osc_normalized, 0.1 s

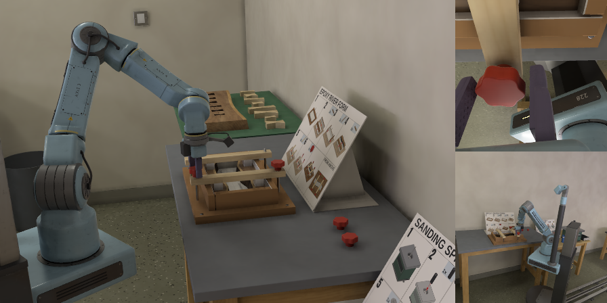R 444 -56 114, 0 -1 -100, -37 -93 1, 52. Base. Camera -559 -1313 693, 63 71 -31, 74 -67 -5

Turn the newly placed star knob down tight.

[0.031, -0.001, 0.000, 0.000, 0.001, 0.330, -0.43, 0.000, 0.000, 0.000]
